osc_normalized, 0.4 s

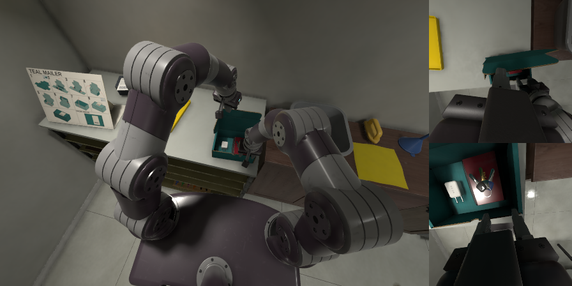R 405 -86 938, 16 0 -99, -2 -100 0, 48. L 505 25 1137, 31 -10 -94, -34 -94 -1, 0. Base. Head 9 59. Camera 4 11 1676, 51 8 -86, 15 -99 0

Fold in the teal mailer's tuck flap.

[0.000, 0.000, 0.000, 0.000, 0.000, 0.000, -0.03, -0.207, 0.001, -0.267, -0.019, -0.034, -0.050, 0.97, 0.000, 0.000, 0.000, 0.000, 0.000]
